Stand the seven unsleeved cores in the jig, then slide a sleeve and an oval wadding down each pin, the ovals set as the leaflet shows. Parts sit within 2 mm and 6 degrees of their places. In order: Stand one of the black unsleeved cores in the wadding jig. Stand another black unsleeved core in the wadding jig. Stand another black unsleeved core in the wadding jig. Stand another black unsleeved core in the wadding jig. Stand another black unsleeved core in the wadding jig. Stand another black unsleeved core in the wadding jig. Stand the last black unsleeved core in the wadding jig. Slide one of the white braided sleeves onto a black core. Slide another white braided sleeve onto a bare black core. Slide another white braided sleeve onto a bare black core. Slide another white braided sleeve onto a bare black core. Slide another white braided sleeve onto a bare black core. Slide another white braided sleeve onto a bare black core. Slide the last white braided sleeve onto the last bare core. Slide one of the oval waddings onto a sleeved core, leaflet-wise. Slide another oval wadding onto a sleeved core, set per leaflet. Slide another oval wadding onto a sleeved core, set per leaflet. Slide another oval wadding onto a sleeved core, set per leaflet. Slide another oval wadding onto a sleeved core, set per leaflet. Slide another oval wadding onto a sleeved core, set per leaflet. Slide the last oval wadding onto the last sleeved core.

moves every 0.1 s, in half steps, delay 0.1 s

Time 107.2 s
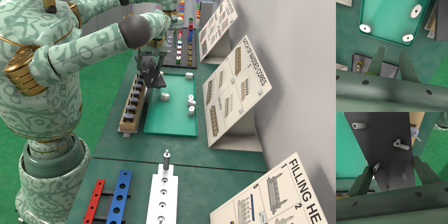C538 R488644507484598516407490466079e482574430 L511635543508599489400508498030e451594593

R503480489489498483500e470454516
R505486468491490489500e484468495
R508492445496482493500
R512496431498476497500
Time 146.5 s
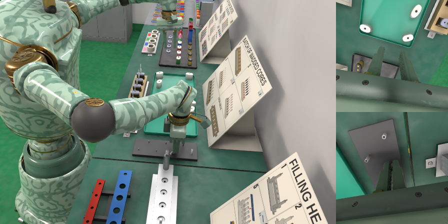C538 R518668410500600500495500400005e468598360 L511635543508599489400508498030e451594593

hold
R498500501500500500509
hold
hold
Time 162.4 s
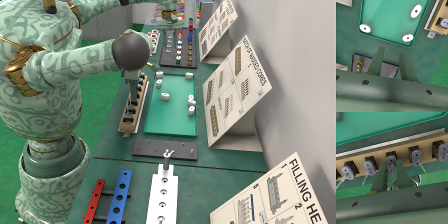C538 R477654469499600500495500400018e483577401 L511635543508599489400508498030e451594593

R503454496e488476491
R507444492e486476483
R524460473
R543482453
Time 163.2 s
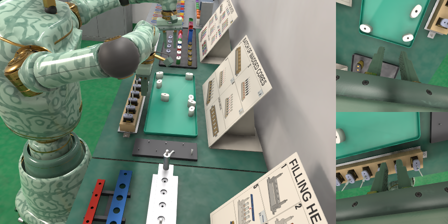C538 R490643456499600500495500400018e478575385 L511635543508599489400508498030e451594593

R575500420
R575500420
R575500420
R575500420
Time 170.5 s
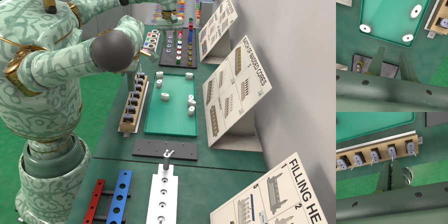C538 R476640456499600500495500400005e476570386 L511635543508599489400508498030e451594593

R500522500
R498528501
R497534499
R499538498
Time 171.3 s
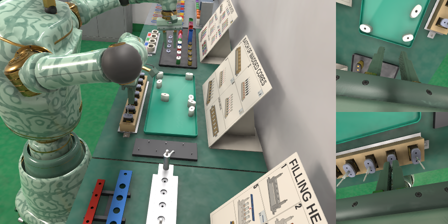C538 R476653456499600499495499400005e480578387 L511635543508599489400508498030e451594593

hold
hold
R498498501
R498498501500500500513
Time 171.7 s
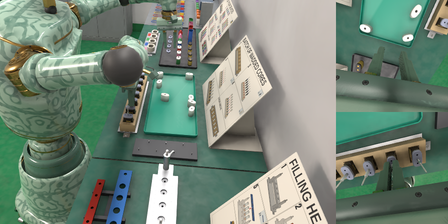C538 R476655456499600500495500400005e480579387 L511635543508599489400508498030e451594593

hold
R500498500
R500496500
R500494500
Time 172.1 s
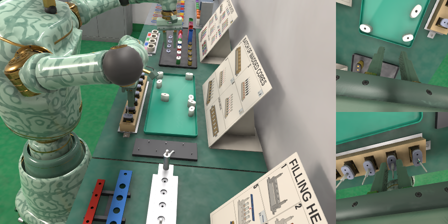C538 R476655456499600500495500400018e480579387 L511635543508599489400508498030e451594593

R499484498
R499470498
R498450501
R500434500500500500503
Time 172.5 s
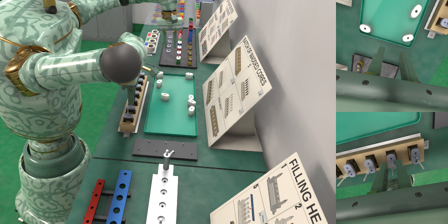C538 R476651456499600500495500400018e479577386 L511635543508599489400508498030e451594593

R508440489499494498500
R519460476501484497500
R536478453503470496500
R551490435504460495500
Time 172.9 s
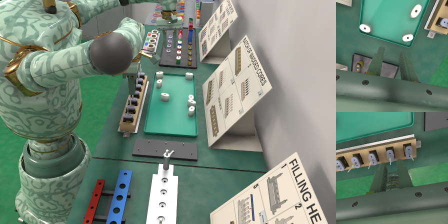C538 R478639454501600500501500400021e475571382 L511635543508599489400508498030e451594593

R559496424503454494500
R561496420503450494500
R563496419502448492500
R563500419502450492500
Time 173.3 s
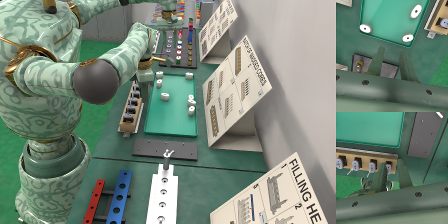C538 R490638438504600505534503406021e468580366 L511635543508599489400508498030e451594593

R561514420502450492500
R557532425502452492500
R549554436502460495500
R542572445502466495500
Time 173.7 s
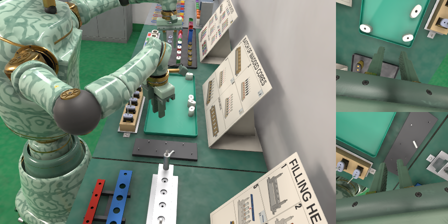C538 R504641421507599509566502425021e461591355 L511635543508599489400508498030e451594593

R536576453502472495500
R529570461500476496500
R520552475500484496500
R510534485501490497500
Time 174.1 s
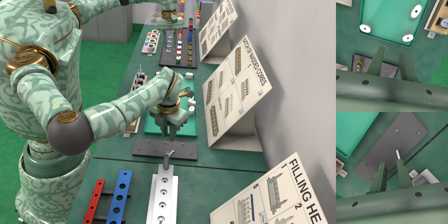C538 R512656410507599512581501442021e458601351 L511635543508599489400508498030e451594593

R503516494
hold
hold
R500500500
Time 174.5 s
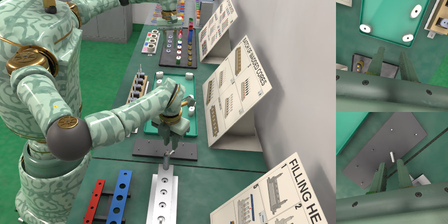C538 R513661409508599513584500445021e457604351 L511635543508599489400508498030e451594593

hold
R500504500
R500512500
R500522500
R500532500
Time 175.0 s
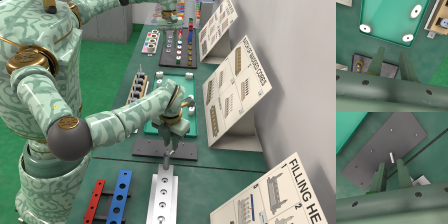C538 R514662408508599513584500445021e457604351 L511635543508599489400508498030e451594593

R500534500
R500526500
R497514499
R497506499
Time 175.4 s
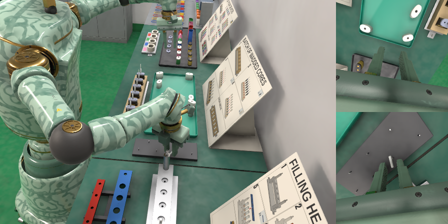C538 R514669408508599513584500445021e458607351 L511635543508599489400508498030e451594593

hold
hold
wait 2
R498500501
R498502501
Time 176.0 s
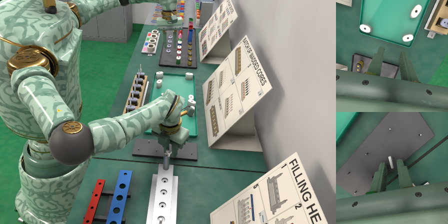C538 R514670408508599513584500445021e458607351 L511635543508599489400508498030e451594593

hold
R500502500
R500504500
hold
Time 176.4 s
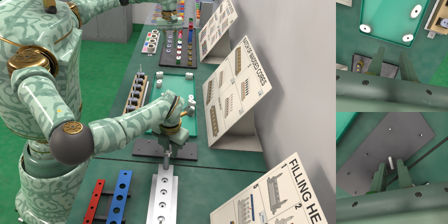C538 R514671408508599513584500445021e458607351 L511635543508599489400508498030e451594593

R500498500
hold
hold
R497500499
hold
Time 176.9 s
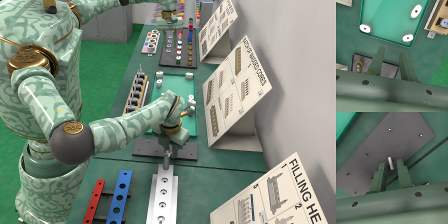C538 R514671409508599513584500445021e458607351 L511635543508599489400508498030e451594593

hold
R498498501
R498498501501500497486
hold
R499498498500500500500
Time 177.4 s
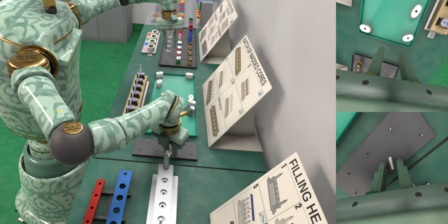C538 R514670409509599513584500445012e457608351 L511635543508599489400508498030e451594593

R500498500500500500497
hold
hold
R500498500500500500509
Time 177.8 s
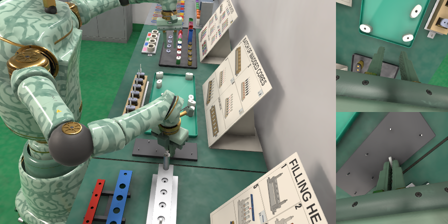C538 R514670409509599513584500445004e457608351 L511635543508599489400508498030e451594593

hold
hold
hold
R497500499
hold
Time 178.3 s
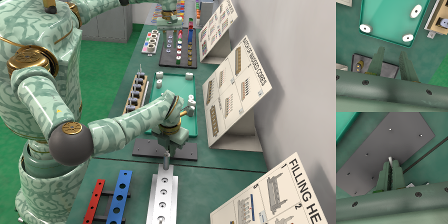C538 R514670409509599513584500445005e457607351 L511635543508599489400508498030e451594593

hold
hold
R500486500
R498468501
R492444502502504503500
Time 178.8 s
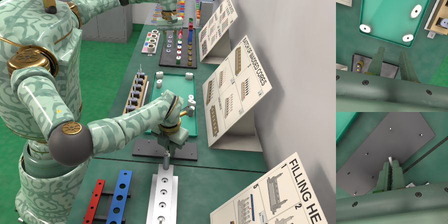C538 R514669409509599513584500445005e457607351 L511635543508599489400508498030e451594593

R485428506503508510500
R470432512506518519500
R453448519511530528500
R443458525514536533500
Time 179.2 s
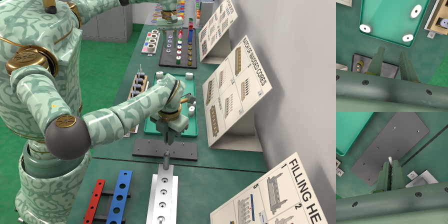C538 R510656410503599516579507439005e457602350 L511635543508599489400508498030e451594593

R438462528515538540500
R438464528516540541500
R439464527517542539500
R443468525517540539500
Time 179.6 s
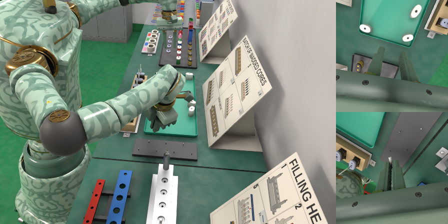C538 R498648415483594528554533422005e455599349 L511635543508599489400508498030e451594593

R449472524518540540500
R457480521516540541500
R465486519515540540500
R476490515513532532500
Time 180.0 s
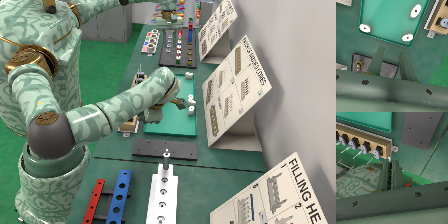C538 R487642420469583546516553417005e450599346 L511635543508599489400508498030e451594593

R485494510510524522500
R487498509509522520500e487532493
R487498509509520520500e484558491
R488498507508520518500e484566495
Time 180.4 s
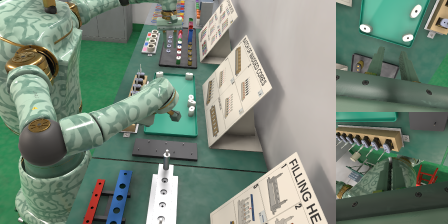C538 R483640423464572560488560421005e447603344 L511635543508599489400508498030e451594593

R490498506508520518500e483564498
R490496506509522520500e481554499
R489496509510524522500e476550497
R486496512514530529500e466546496
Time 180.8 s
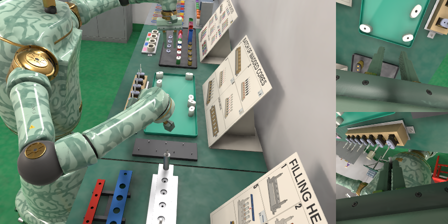C538 R481640424465562570466561428005e443616343 L511635543508599489400508498030e451594593

R483496514515538535500e454536491
R482494512516540537500e445520487
R483494511516540537500e442510486
R486496512517540539500e442504486
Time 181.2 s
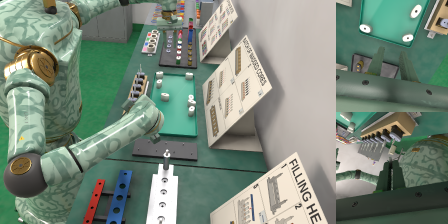C538 R478639427472546584435555448005e433623341 L511635543508599489400508498030e451594593

R486496512517540539500e439518493
R486496512516538537500e433542503
R485496510516538537500e427550508
R486496508516540537500e424542512
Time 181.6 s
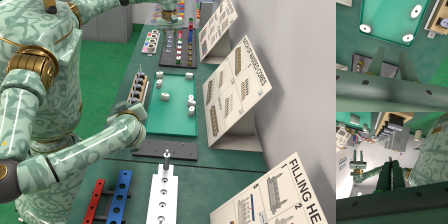C538 R475638430488530595410537477005e420628340 L511635543508599489400508498030e451594593

R488498507514538538500e424534512
R489498509514536533500
R490498508511530528500
R493498504509522520500
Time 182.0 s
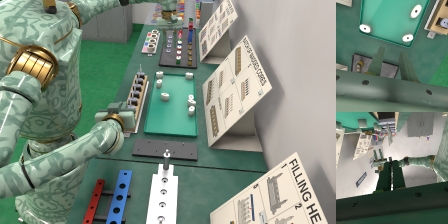C538 R472638431510518598401511508005e404636343 L511635543508599489400508498030e451594593

R497500502505512513500
hold
R498500501500500500500
hold
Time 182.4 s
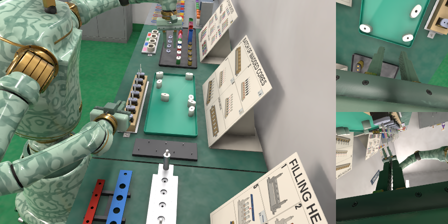C538 R472638432519516597402500519005e398636344 L511635543508599489400508498030e451594593

hold
hold
R491502509
R481506520
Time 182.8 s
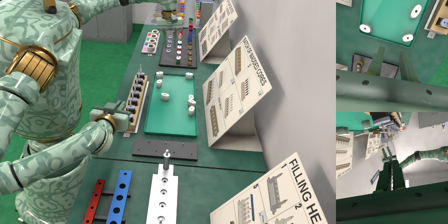C538 R471638432519516597402500519005e398637344 L511635543508599489400508498030e451594593

R478508522
R479508521
R487504514
hold
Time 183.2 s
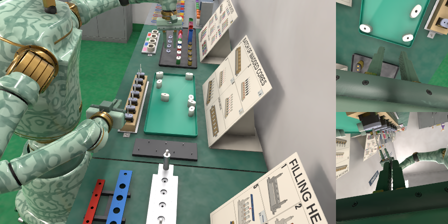C538 R467640437519516597402500519005e396637345 L511635543508599489400508498030e451594593

hold
R499500498
R500500500
R508502507
R517502514500502500500
R526502518
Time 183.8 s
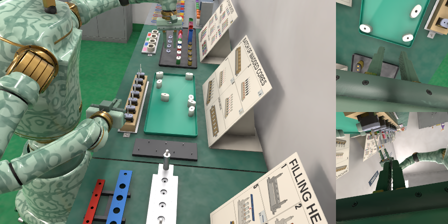C538 R468640437519516597402500519005e397637345 L511635543508599489400508498030e451594593

R529504518
R523504517
R516506512
R507504505
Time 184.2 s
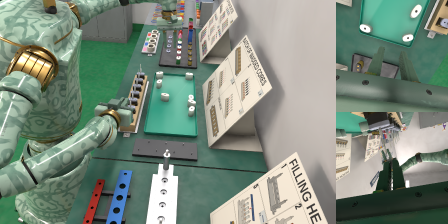C538 R473641441519515597402500520005e406637343 L511635543508599489400508498030e451594593

hold
hold
R500498504
R499498507
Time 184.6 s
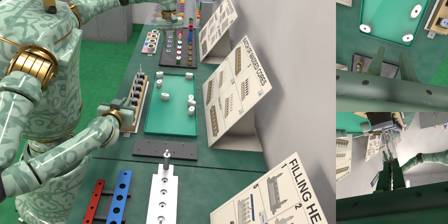C538 R474642442520516597402500520005e408637343 L511635543508599489400508498030e451594593

hold
R498498501
hold
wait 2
R499502498
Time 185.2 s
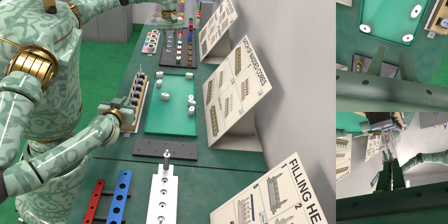C538 R474641443520515597402500520005e409636343 L511635543508599489400508498030e451594593

R499504498
R499506498
R500508500
R500508500
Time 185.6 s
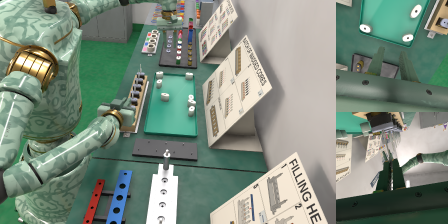C538 R474642443520515597402500520005e408637343 L511635543508599489400508498030e451594593

R500506500
R498504501
R498504501
hold
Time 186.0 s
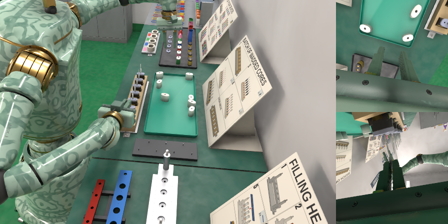C538 R475644443520515597402500520005e408638344 L511635543508599489400508498030e451594593

R499500498
hold
hold
R498504501
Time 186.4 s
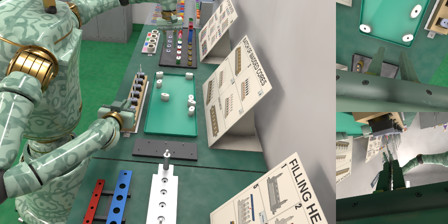C538 R474644443520516597402500520005e408638344 L511635543508599489400508498030e451594593

R498510501
R500514500
R500518500
R498522501
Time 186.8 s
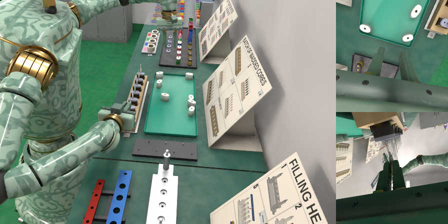C538 R475647443520515597402500520005e407639344 L511635543508599489400508498030e451594593

R498522501
R497522499
R499520498
R500516500
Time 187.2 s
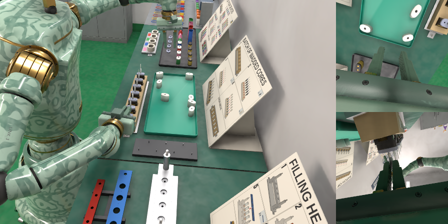C538 R474652443520515597402500520005e406642346 L511635543508599489400508498030e451594593

R500512500
hold
hold
hold
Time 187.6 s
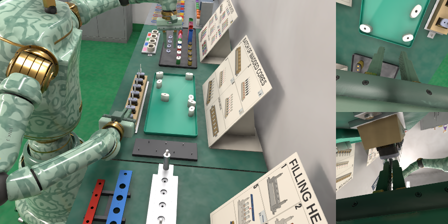C538 R474654443520516597402500520005e405643347 L511635543508599489400508498030e451594593

R497500499500500500513
R499500498
R499498498
R498496497
R497494490
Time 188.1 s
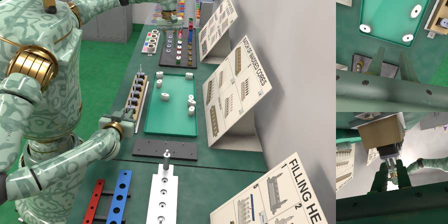C538 R474654442520516597402500520018e405643347 L511635543508599489400508498030e451594593

R495488482
R496476468497500499500
R497462454494500501500
R502448446489498504500e488452479
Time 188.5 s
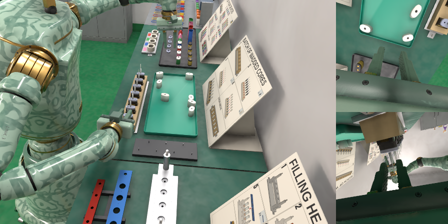C538 R474651438520516597402501520018e402640345 L511635543508599489400508498030e451594593

R509440447484498504500
R511442450483500502500
R511450457485500502500
R508462468489500501500
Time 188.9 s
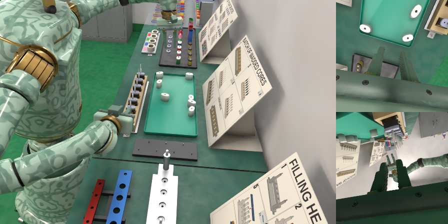C538 R475639426519527594402500519018e401629341 L511635543508599489400508498030e451594593

R504476482494500501500
R501488493
R499496498
hold
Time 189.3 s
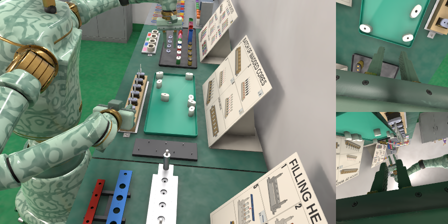C538 R476633422519533593402500519018e402626340 L511635543508599489400508498030e451594593

hold
B500500495
B500500481
B500500464
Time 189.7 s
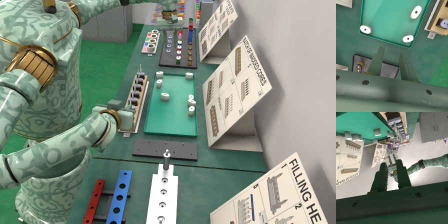C538 R476633421520533592402500521018e401626339 L512635541508599489400508499030e452594593

B500500455
B500500458
B500500472
hold
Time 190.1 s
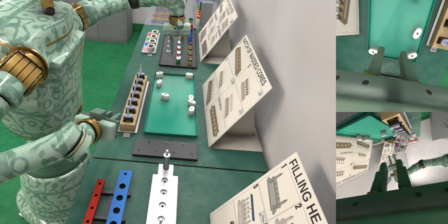C538 R469633409531533589405500532018e385626338 L519635524507599488401508512030e465594583

hold
hold
hold
hold
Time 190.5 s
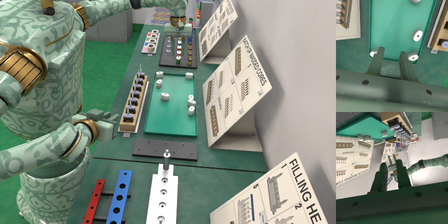C538 R468633409531533589406500533018e383626338 L520635524507599488401508512030e468594582

L507506508503500501516
L516514516504500503500
L531528531506500503500
L545542544509500504500
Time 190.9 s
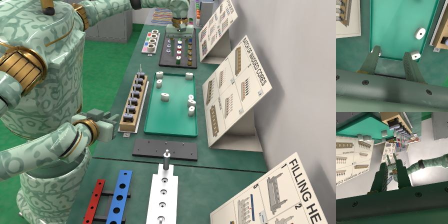C538 R468633409531533589406500533018e383626338 L522638526505599490401507513046e468594581

L550554550510500506500
L550562550512500505500
L540570539509500504500
L526572527506500503500
